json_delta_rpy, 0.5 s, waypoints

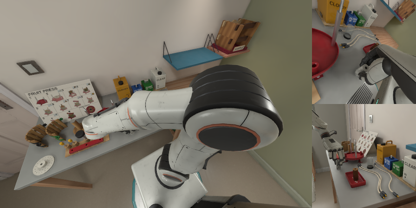R 365 108 52, 0 0 -100, 41 -91 0, 22, tips 22 44 176, 34 89 178, 9 88 178, -14 58 83, -30 58 75. Camera 8 119 666, 57 -32 -76, -48 -88 0

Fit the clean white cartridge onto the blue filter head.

{"arm": {"position": {"x": 2.2, "y": -1.3, "z": 15.0}, "grip": 0.06, "thumb": {"thumb_x": 1.8, "thumb_y": 16.7, "thumb_z": -4.5}, "index": {"index_x": -1.1, "index_y": -7.1, "index_z": -2.2}, "middle": {"middle_x": -0.2, "middle_y": -8.9, "middle_z": -3.2}, "ring": {"ring_x": -0.5, "ring_y": 2.4, "ring_z": -3.8}, "little": {"little_x": -0.3, "little_y": 1.7, "little_z": -2.4}}}
